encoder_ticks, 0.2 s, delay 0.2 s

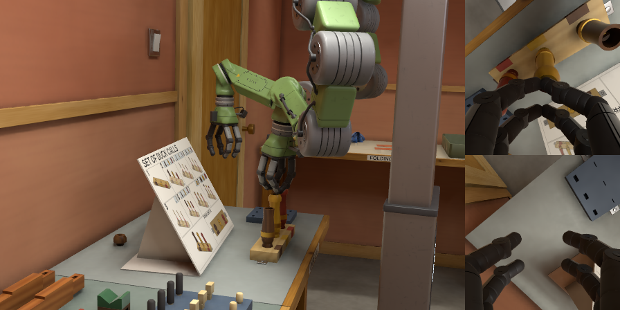R joints 15 -14 73 49 128 138 -37, 487 -306 1019, 0 0 -100, -87 50 0, 46, tips 18 -31 147, 18 31 147, -18 31 146, -18 -31 147. L joints -60 -48 63 93 132 125 75, 240 -47 979, 14 -8 -99, 50 87 0, 0, tips 19 4 144, 18 -8 145, -18 -6 146, -18 5 146. Torso joints 844. Base. Camera -178 1417 1301, 34 -93 -15, -94 -35 3
2217,1884,2884,2603,3504,3613,1625,46,18,-31,147,18,31,147,-18,31,146,-18,-31,147,1361,1506,2767,3104,3546,3468,2907,0,19,4,144,18,-8,145,-18,-6,146,-18,5,146,844,0,0,2048

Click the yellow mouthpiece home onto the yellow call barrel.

2217,1882,2888,2602,3501,3617,1622,47,18,-32,147,18,32,147,-18,31,147,-18,-31,147,1356,1501,2783,3105,3525,3487,2896,0,19,-5,140,18,11,137,-18,11,137,-18,-12,137,843,0,0,2048
